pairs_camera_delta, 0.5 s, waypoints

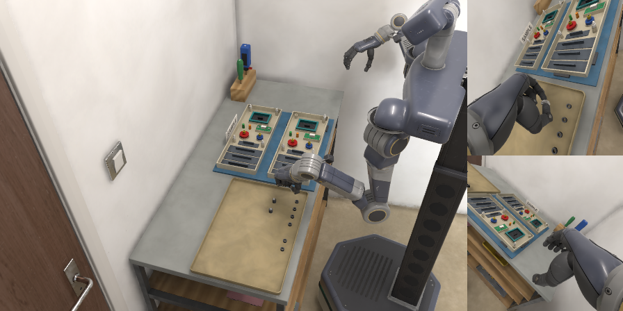R 524 -374 1884, -16 82 55, -99 -12 -11, 66, tips 14 6 125, 21 87 126, 4 87 125, -12 88 122, -28 89 109. L 202 121 1579, 6 75 66, 49 55 -67, 1, tips 18 -34 106, 19 -56 108, 7 -45 63, -10 -42 56, -22 -42 51. Base. Camera 1228, -5 -75 -66

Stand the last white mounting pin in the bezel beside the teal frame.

R: position x=+0 y=+0 z=+0 grip=+1 thumb thumb_x=+0 thumb_y=+0 thumb_z=+0 index index_x=+0 index_y=+0 index_z=+0 middle middle_x=+0 middle_y=+0 middle_z=+0 ring ring_x=+0 ring_y=+1 ring_z=+0 little little_x=+1 little_y=+1 little_z=+0 | L: position x=+27 y=-133 z=+147 rotation rx=+0.4 ry=+1.0 rz=+0.9 grip=-1 thumb thumb_x=+0 thumb_y=-6 thumb_z=-3 index index_x=+1 index_y=+7 index_z=-4 middle middle_x=+0 middle_y=+1 middle_z=+0 ring ring_x=+0 ring_y=+0 ring_z=+0 little little_x=+0 little_y=+0 little_z=+0 | base forward=+0 left=+0 turn_left=+0.0
